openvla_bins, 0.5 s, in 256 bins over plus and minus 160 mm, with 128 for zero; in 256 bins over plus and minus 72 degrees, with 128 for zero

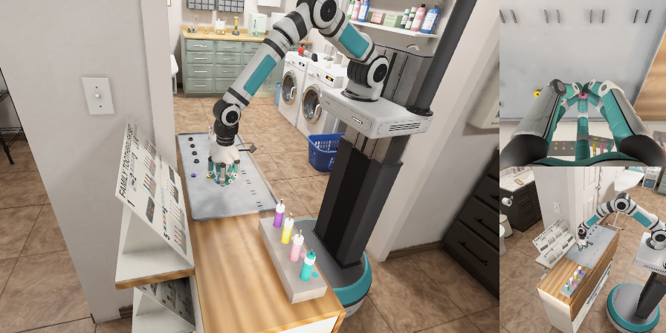R -93 47 990, -9 85 53, -60 38 -71, 15, tips 0 -15 147, 14 -4 147, 9 13 147, -9 13 147, -14 -5 146. Base. Camera 632, 9 -84 -53

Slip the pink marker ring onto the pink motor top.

181 137 49 128 128 128 0 128 128 128 128 128 128 128 128 128 128 128 128 128 128 128 128 128 128
